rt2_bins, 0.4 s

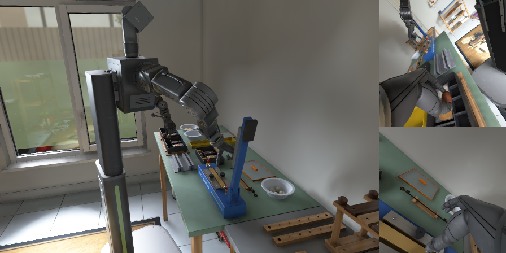R 343 -363 141, 0 0 -100, 94 -34 0, 74, tips 13 -4 105, 20 83 106, 6 83 105, -9 34 55, -18 33 50. L 312 208 94, 0 1 -100, -1 100 1, 13, tips 12 -21 105, 12 -55 106, 5 -37 59, -8 -34 52, -18 -33 47. Base. Camera -292 -1148 652, 47 83 -32, 87 -50 -2

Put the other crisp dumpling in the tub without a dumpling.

0 129 131 129 127 128 128 19 128 128 128 128 128 128 128 128 128 128 128 128 128 128 128 129 131 127 127 128 128 255 128 128 128 128 128 128 128 128 128 128 128 128 128 128 128 128 129 128
